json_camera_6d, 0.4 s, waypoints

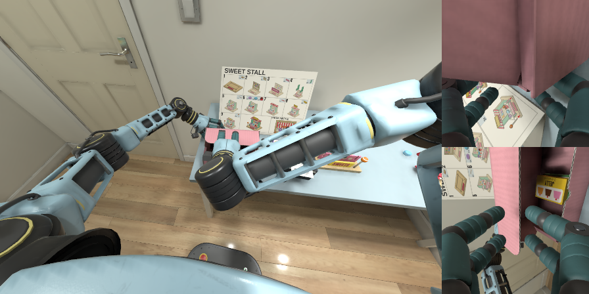R 23 -5 454, 10 -28 95, -6 96 29, 21, tips 19 -19 131, 19 18 131, -19 19 131, -19 -19 131. L -10 -61 702, 77 44 47, -63 37 68, 41, tips 19 28 131, 19 -29 131, -19 -28 131, -19 28 131. Base. Head 12 51. Camera 1309, 0 -63 -78
{"right": {"position": [0.023, -0.005, 0.454], "rotation": [0.993, 0.087, -0.080, -0.061, 0.956, 0.289], "gripper": 0.021, "thumb": [0.019, -0.019, 0.131], "index": [0.019, 0.018, 0.131], "middle": [-0.019, 0.019, 0.131], "ring": [-0.019, -0.019, 0.131]}, "left": {"position": [-0.010, -0.061, 0.702], "rotation": [-0.129, 0.817, -0.563, -0.630, 0.371, 0.682], "gripper": 0.041, "thumb": [0.019, 0.028, 0.131], "index": [0.019, -0.029, 0.131], "middle": [-0.019, -0.028, 0.131], "ring": [-0.019, 0.028, 0.131]}, "base": [0.000, 0.000, 0.000], "head": [0.208, 0.891]}

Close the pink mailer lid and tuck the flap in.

{"right": {"position": [-0.001, -0.065, 0.467], "rotation": [0.994, 0.084, -0.065, -0.084, 0.996, -0.005], "gripper": 0.021, "thumb": [0.019, -0.019, 0.131], "index": [0.019, 0.019, 0.132], "middle": [-0.019, 0.020, 0.131], "ring": [-0.019, -0.019, 0.131]}, "left": {"position": [-0.011, -0.061, 0.703], "rotation": [-0.129, 0.817, -0.563, -0.630, 0.370, 0.682], "gripper": 0.041, "thumb": [0.019, 0.029, 0.131], "index": [0.019, -0.028, 0.130], "middle": [-0.019, -0.028, 0.131], "ring": [-0.019, 0.029, 0.130]}, "base": [0.000, 0.001, 0.000], "head": [0.207, 0.891]}
